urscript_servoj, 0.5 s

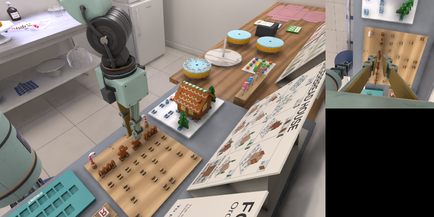R joints 52 30 122 0 28 -51, 417 -490 995, -1 0 -100, -1 -100 0, 18. Torso joints 160. Base. Camera 178 -880 1494, 52 53 -67, 67 -74 -6
servoj([0.9015, 0.5263, 2.1263, -0.0036, 0.4949, -0.8928])
rq_move(229)
set_torso([0.160])
set_base([0.000, 0.000, 0.0000])

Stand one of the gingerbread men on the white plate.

servoj([0.9018, 0.5638, 2.1412, -0.0040, 0.4415, -0.8919])
set_base([0.000, 0.000, 0.0003])
